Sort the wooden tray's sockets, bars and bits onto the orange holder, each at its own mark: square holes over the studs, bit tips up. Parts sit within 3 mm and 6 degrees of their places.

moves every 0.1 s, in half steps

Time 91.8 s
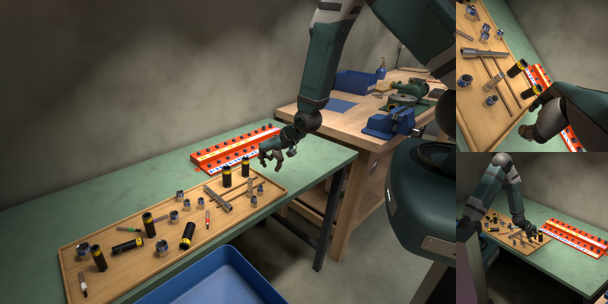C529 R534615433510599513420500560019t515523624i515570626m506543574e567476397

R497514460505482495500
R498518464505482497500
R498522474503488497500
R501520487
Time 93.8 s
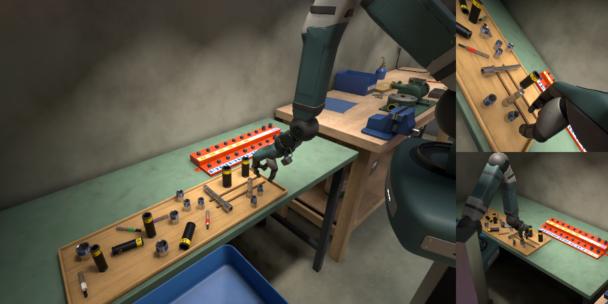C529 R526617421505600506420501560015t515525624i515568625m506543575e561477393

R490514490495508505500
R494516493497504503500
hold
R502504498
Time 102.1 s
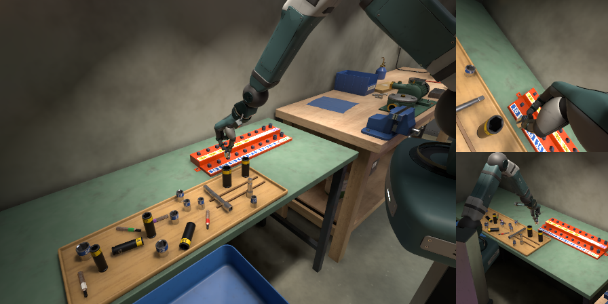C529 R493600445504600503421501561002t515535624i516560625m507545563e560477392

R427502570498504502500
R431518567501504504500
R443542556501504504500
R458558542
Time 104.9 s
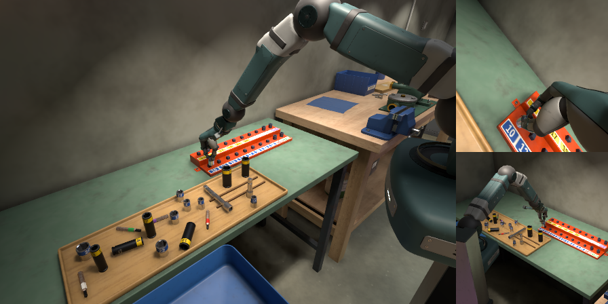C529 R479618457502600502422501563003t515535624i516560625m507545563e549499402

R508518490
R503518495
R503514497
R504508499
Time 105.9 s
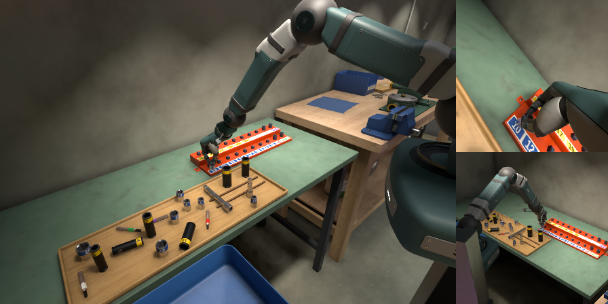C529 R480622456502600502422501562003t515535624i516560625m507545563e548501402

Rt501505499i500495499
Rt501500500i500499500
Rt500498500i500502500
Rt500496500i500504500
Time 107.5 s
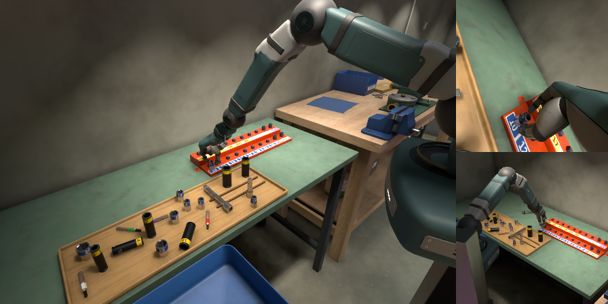C529 R480622456508599515411500546015t515525625i515568626m506543574e547501402

R501500496513482493500
Rm500501500
R502500500502498500500
hold
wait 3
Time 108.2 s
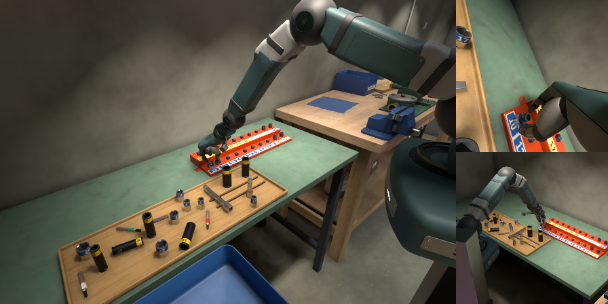C529 R480622456509598519409500541016t515525625i515568626m506544574e547501401

R503500495
R503498493
R501498494
R501500494500498500500
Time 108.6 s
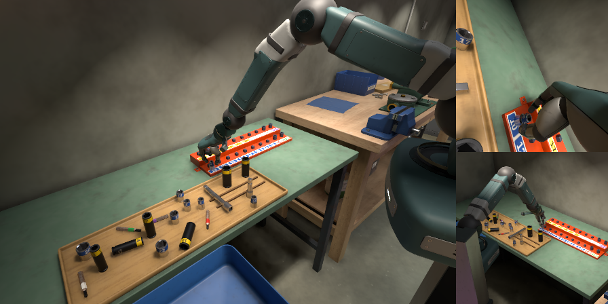C529 R480622455509598519409500540016t515525625i515568626m506544574e547501401

hold
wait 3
Rt500506500i500494500
hold
Rt500506500i500494500
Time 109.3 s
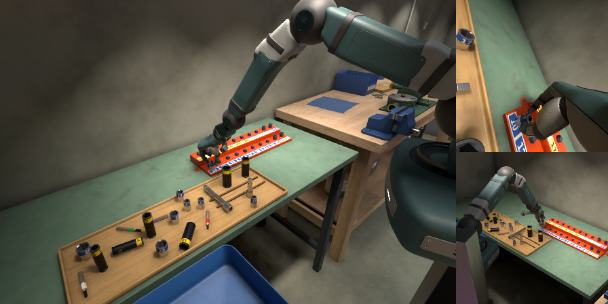C529 R480622455509598520408501540010t515529625i515564626m506544574e547501401

Rt500506500i500494500
Rt500505500i501494500
Rt500501499i500497499
Rt501505498i501494498m500500499
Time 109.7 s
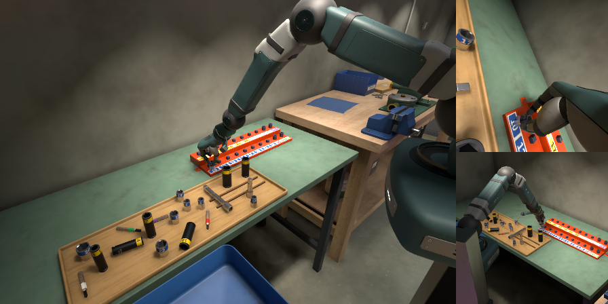C529 R480622455509598520408501540005t515532625i515560626m506544574e547501401

Rt501507497i501493497m500500497
Rt501508498i501494498
Rm500500497
Rm500500497
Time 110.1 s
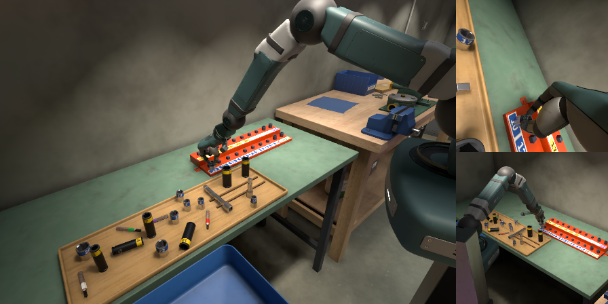C529 R480622455509598519408501540004t515533624i516559625m506544571e547501401

Rm500500497
hold
Rm500500497
hold
R503490497t501510497i502491497m500500497
R503476497t501511497i502490497m500500497
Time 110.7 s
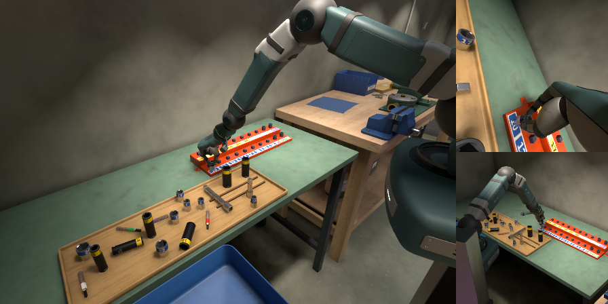C529 R480622455509598519408501540004t515533624i516559625m506544566e547500401

R502468498
R500474502t501509498i501491498m500501498
R496486509t500505499i500494499m500500499
R490498519500502500500i500495499m500500501
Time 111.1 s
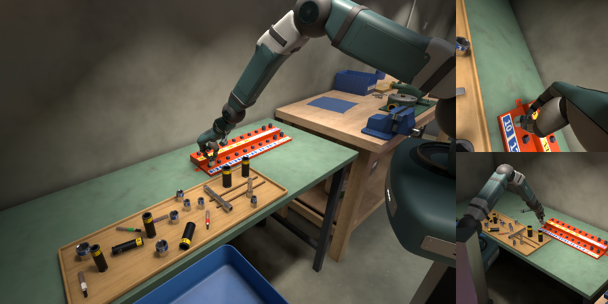C529 R479616456509598520408500540004t515533625i516560626m506545563e548497400

R488504521t501505499i500495498m500499502
R490504521500502500500m500499503
R495502513
hold
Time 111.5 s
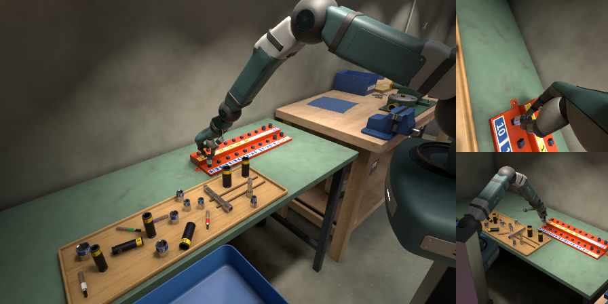C529 R477617460510598519409501541004t515533625i516560626m506544566e547501402

hold
R502500498
hold
hold
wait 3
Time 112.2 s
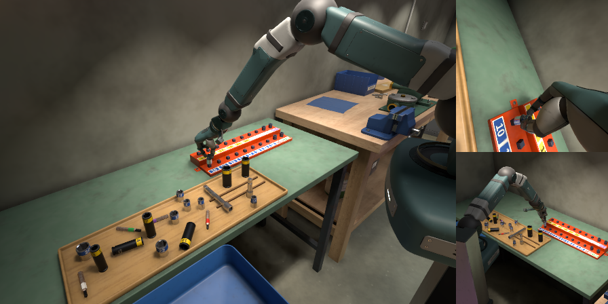C529 R477617460509598519409501541004t516533625i516560626m506544566e547501402

R508498490502498500500
R514500480502496500500
R517504476504494499500
R516512478
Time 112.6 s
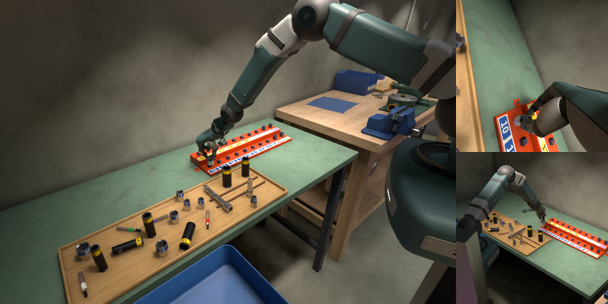C529 R479618457509597521408500539004t516533625i516560626m506544566e548499400

R511518487
R505520497500498498500
R502514500
R502508500500500500500
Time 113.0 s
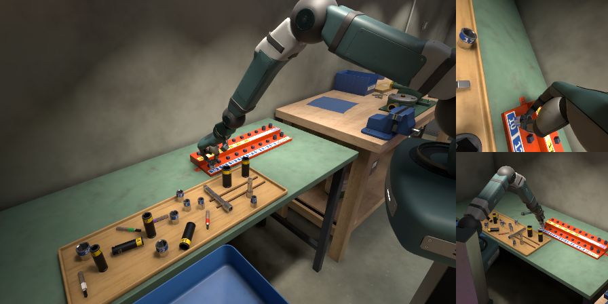C529 R480621456510597521407501537004t516533625i516560626m506544566e547501401

hold
hold
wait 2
Rt500504499i501496499m500500501
Rt500501500i500499500m500500501
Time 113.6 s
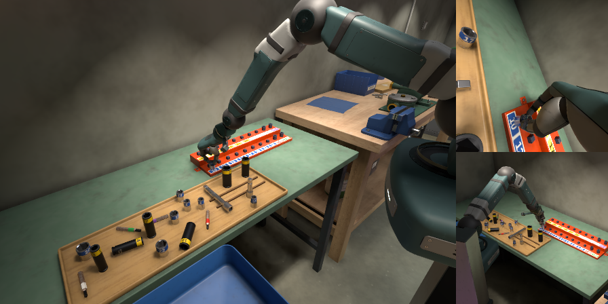C529 R480622456510597521407501538004t516533625i516560626m506544567e547501401

Rt500499500i500501500m500500499
Rt500497500i499503500m500500499
Rt500495500i499505500
Rt500493500i500507500m500500502
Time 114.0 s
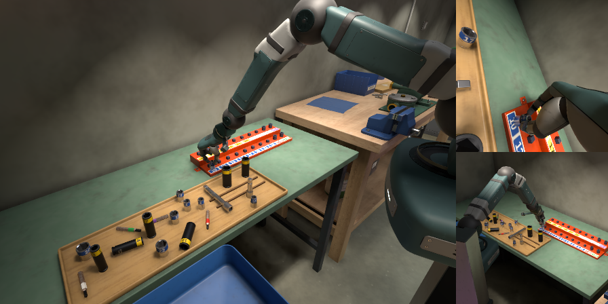C529 R480622456510597521407501538008t515530625i515563626m506544566e547501401

hold
Rt500498499m500500502
Rm500500502
Rm500500502
Rm500500502
Rm500500502
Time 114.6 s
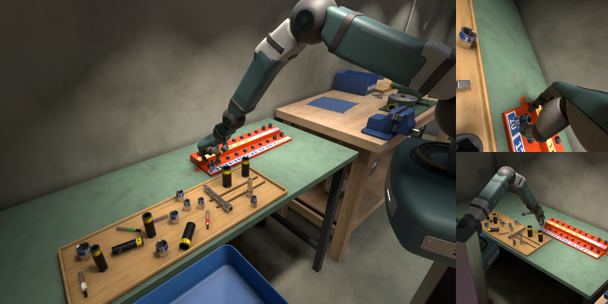C529 R480622456510597521407501538015t515526624i516569626m506543570e547501401

Rm500500502
R502502502498504502500m500500502
R503502503497506503500m500500502
R503502503m500500502
R502500502498502500500m500500502
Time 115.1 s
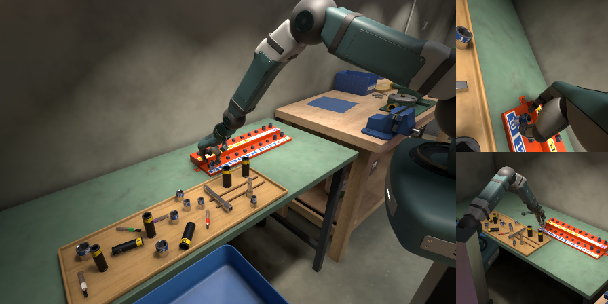C529 R480622456509598520408501540015t515526624i516569626m506543573e547501401

R502500500
hold
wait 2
Rt500504500i500493499
hold
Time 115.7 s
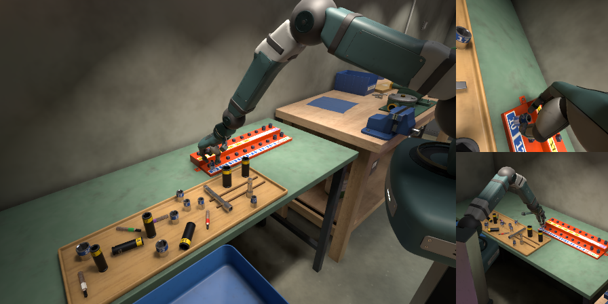C529 R480622456509598519409501541012t515528624i516565625m506543574e547501401

Ri500494500
Rt500503500i500496500
Rt499503500i500496500
Ri500495500
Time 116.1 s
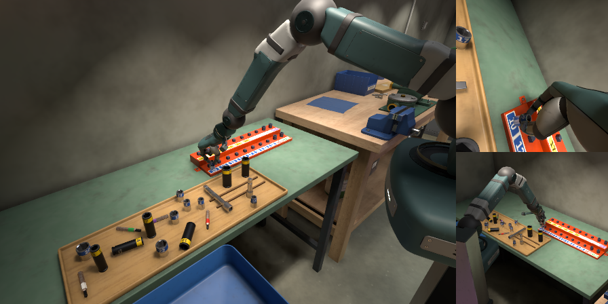C529 R480622456509598519409501541006t515531624i516560626m506543574e547501401

Rt500501500i500499500
Rt501503499i501497498m500500499
Rt501505499i501495498m500500497
hold
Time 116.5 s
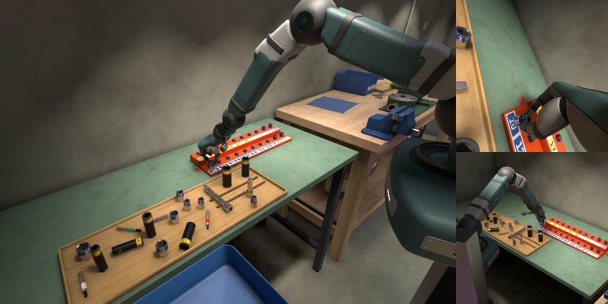C529 R480622456509598519409501541005t515531624i516559625m507543572e547501401

Rt500505499m500500497
Ri500495499m500500497
Rm500500497
Rm500500497
hold
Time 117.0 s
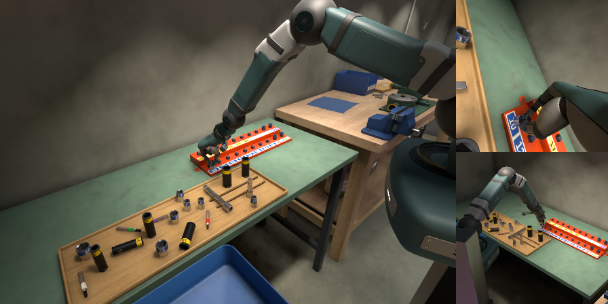C529 R480622456509598519409501541005t515531624i516559625m507543569e547501401

R503492497t501508498i501492497m500500497
R503478497t501509498i501491497m500500497
R502470498t501510497i502491497m500500497
R500474500m500501498
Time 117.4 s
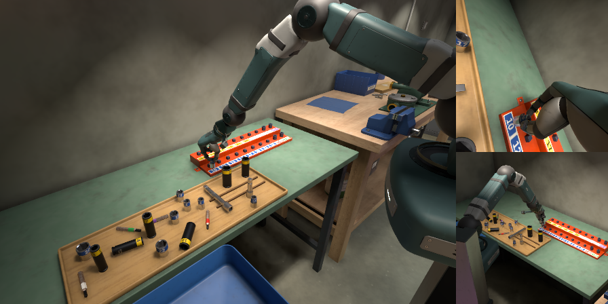C529 R480618456509598519409501541004t515532624i516558625m507544565e548499400

R495486507m500501498
R489496515i501491497
R486502520
R487504517
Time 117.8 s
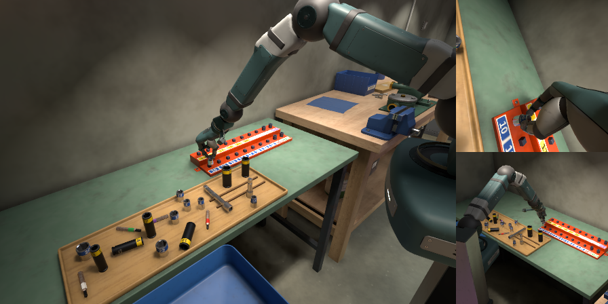C529 R478617459510598519409501541004t515532624i516558625m507545563e548500401

R494504510
R498500502
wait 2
R502500500
hold
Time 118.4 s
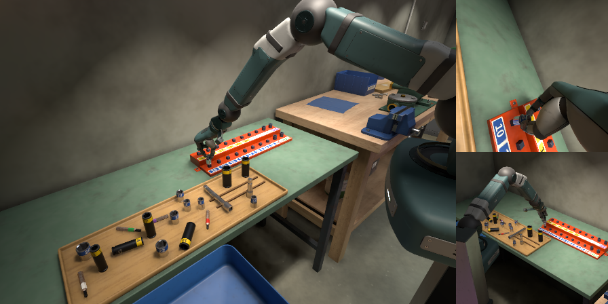C529 R476617460510598519409501541004t515532624i516558625m507545563e547501402

hold
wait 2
R504500501497506503500
R507500505493512504500
R507502503
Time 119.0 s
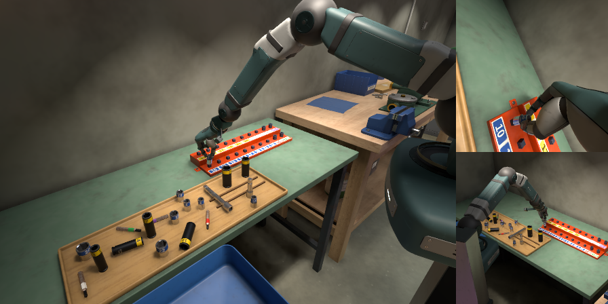C529 R477618461509598516411501545004t515532624i516558625m507545563e547501402

R504506501
R502508500
R502508500
hold
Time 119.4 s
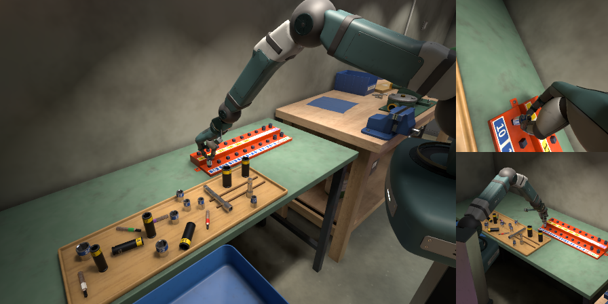C529 R477619461509598516411501545004t515532624i516558625m507545563e547503402

hold
hold
hold
hold
R500502498502496500500
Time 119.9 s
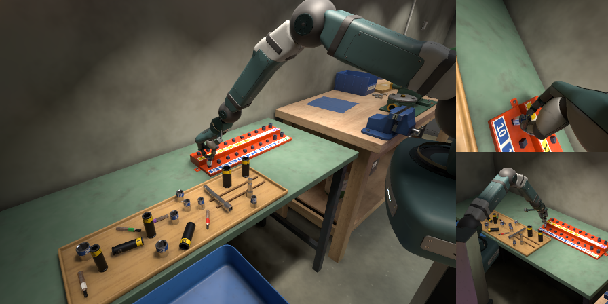C529 R477619461509598516411501545004t515532624i516558625m507545563e547503402

R500502498504494499500
R499502494506492499500
R500502492505490497500
R503502493
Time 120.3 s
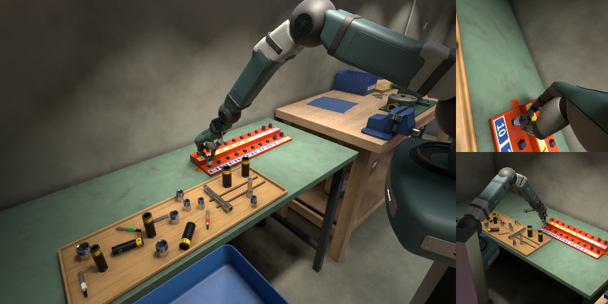C529 R477619460510598520408501540004t515532624i516558625m507545563e547502402

R505502497500500500500
R507502503497508503500
R506502507493514504500
R504502509489516505500t502510497
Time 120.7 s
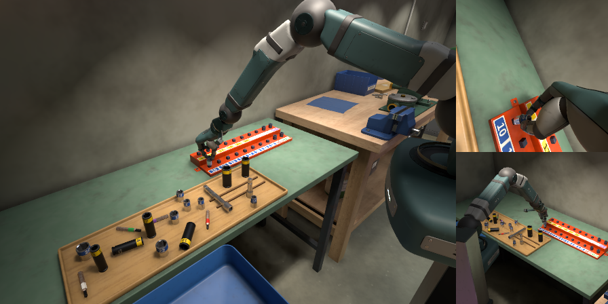C529 R477619461509598516411501546004t515532624i516558625m507545563e547502402

R504502507489516505500
R503502503495510503500
R500502500
R499502496504494499500
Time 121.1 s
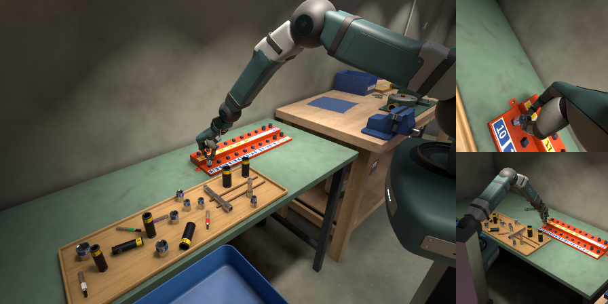C529 R477619461508599512414501550004t516532624i516558625m507545563e547503403

R501504494507488496500
R503504495505490497500
hold
hold
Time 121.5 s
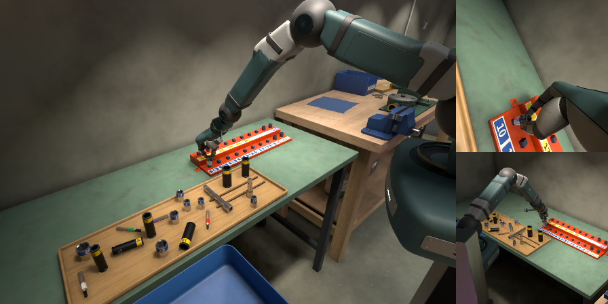C529 R477619461509598515411501546004t516532624i516558625m507545563e547503403

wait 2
R503494497500498500500t501508498i501492498
R505488493502498500500i501493498
R509488486504494499500t501507499i501493498
R514496479505490497500t501506499
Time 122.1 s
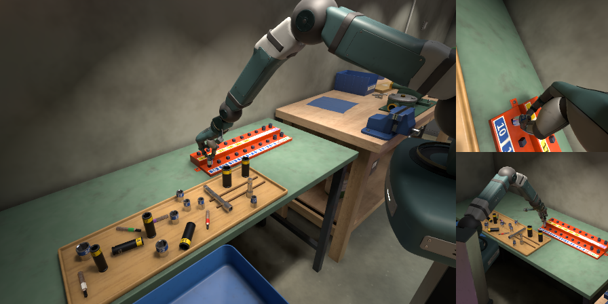C529 R478618460509598517410500544005t516532624i516559626m507545563e548500402

R514506479505490497500i501493498
R511514483503494497500i501494498m500500501
R506516490502496500500
R505518495502496500500
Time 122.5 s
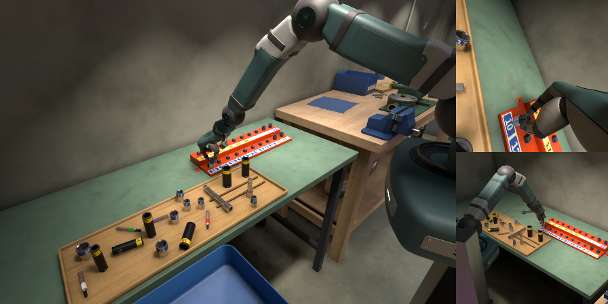C529 R480620456510597520408501539005t516532624i516559625m507545564e547500401

R503514495510488498500m500500501
R501510496518478496500t500506498
R503506493521474493500
R503504495523474493500
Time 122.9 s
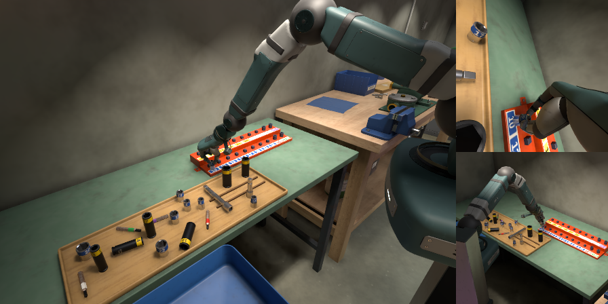C529 R480622456509594532404500527005t516532624i516559625m507545564e546501401

R503504495523474495500
R503504493524476497500
R505504493526476498500
R505504493528476498500
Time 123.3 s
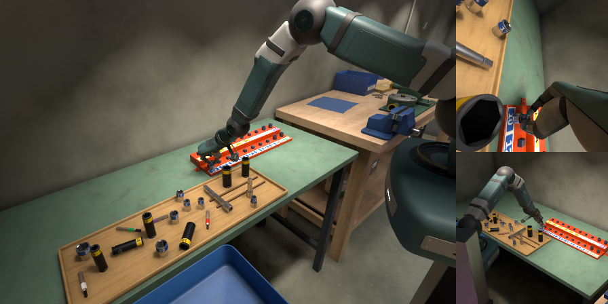C529 R480622456504587549400500509005t516532624i516559625m507545564e546501400

R505506495528478498500
R505506495529480500500
R505506495529480502500
R505506495529482502500
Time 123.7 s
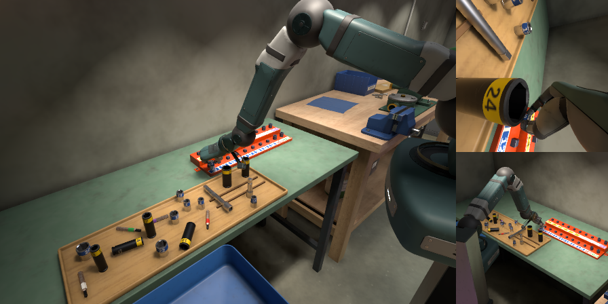C529 R480623455496575567400500493005t516532624i516559625m507545564e545503399

R503504497519490502500
R504504499506496501500
hold
hold
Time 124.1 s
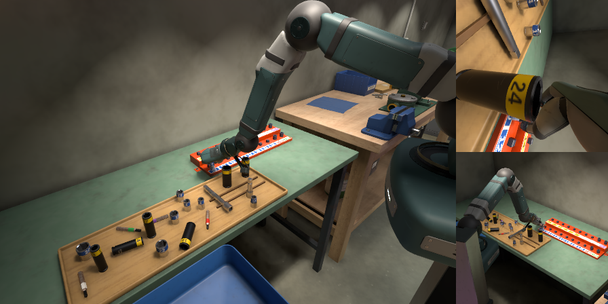C529 R480623455492569572401500489005t516532624i516559625m507545564e544504400

R502488500t500506499i501492498
R503474497t500508498i501490497
R502468500t501509498m500500499
R498474502498502500500t501510497i502490497
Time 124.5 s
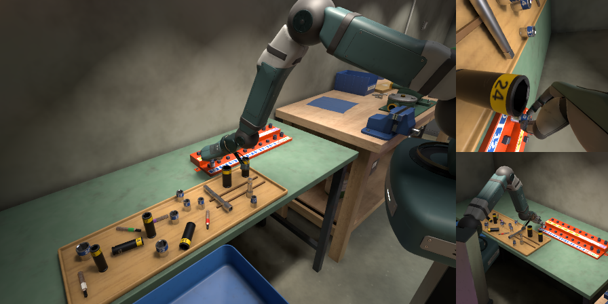C529 R480619455492569572401500489005t516532624i516558625m507545564e545501399

R492488512496504499500
R486500520494504499500
R487504517494504499500m500501499
R489502513496504499500
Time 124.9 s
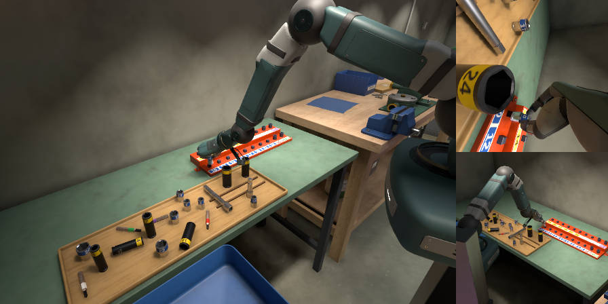C529 R478618458494572570400501491004t516532624i516559626m507545563e545501399

R495500507
hold
hold
R502500498
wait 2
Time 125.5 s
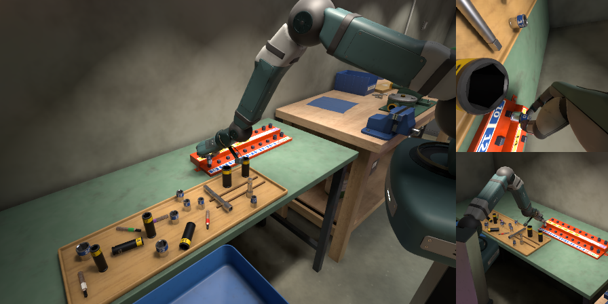C529 R477618459495572569400501492005t516532624i516559626m507546563e545502399

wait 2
R503500495504498501500
R505502493506496501500
R505502493509494502500
R503502493511494502500
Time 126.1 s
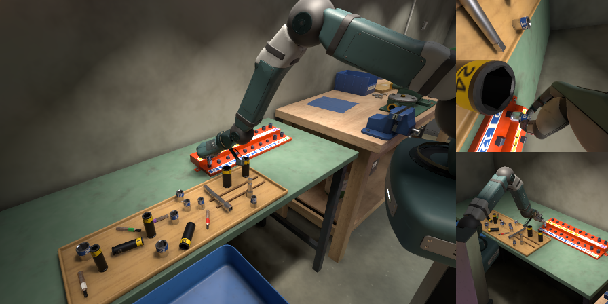C529 R477618459493570571401501490005t516532624i516559626m507546563e545502399

R503504495
R503506497
R502508500
R502508500
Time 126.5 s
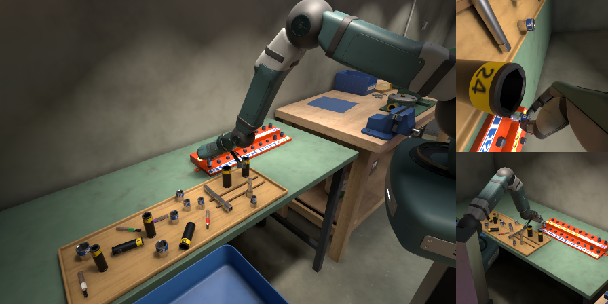C529 R477619458491567573401501488005t516532624i516559626m507546563e544503399

hold
hold
hold
hold
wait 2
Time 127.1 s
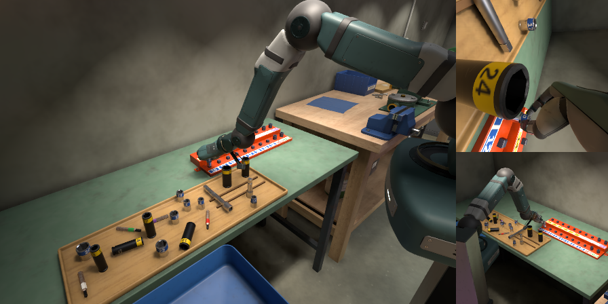C529 R477620458491568573401500488005t516532624i516559626m507546563e544504400

R502506502
R502512502
R503514503
R502510502
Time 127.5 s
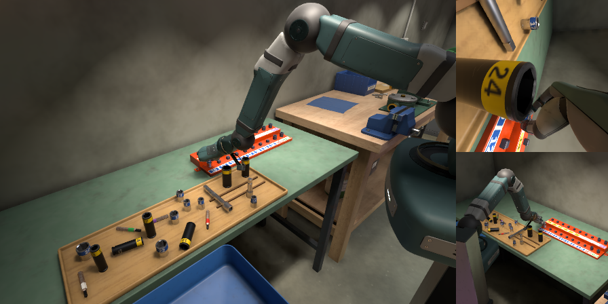C529 R477622459492567573401501488005t515532624i516559626m507546563e544505400

hold
R504504499
hold
hold
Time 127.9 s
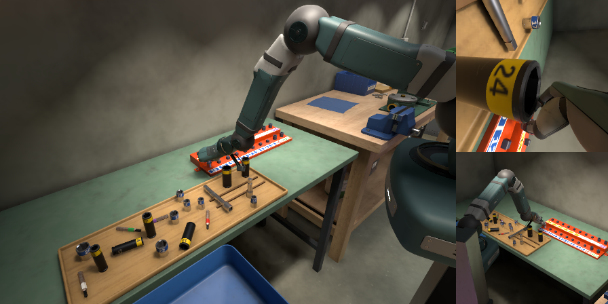C529 R477622459491567573401500488005t515533624i516559626m507546563e544506400

R503484497
R502466491
R500456473500496500500
R499460451500494498500
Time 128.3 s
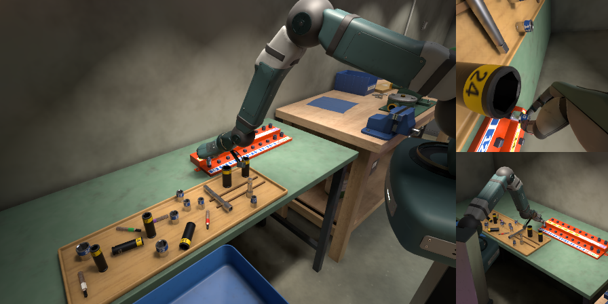C529 R477617456491568573401501487005t516533624i516559626m507546563e545501398

R496470435498492498500
R492480428498490500500
R494486426498490500500
R494488426498490500500
